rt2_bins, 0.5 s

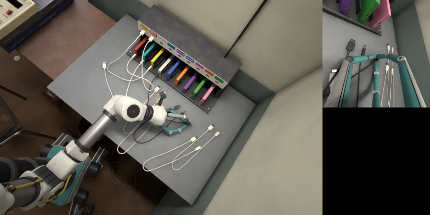R 431 -563 15, 26 -77 -59, -72 -56 41, 6, tips 0 -8 199, 7 3 198, -11 7 200. Base. Camera 180 -464 841, 32 3 -95, 33 -94 8

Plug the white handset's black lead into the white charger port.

0 128 128 133 128 128 128 255 128 128 128 128 128 128 128 128 128 128 128 128
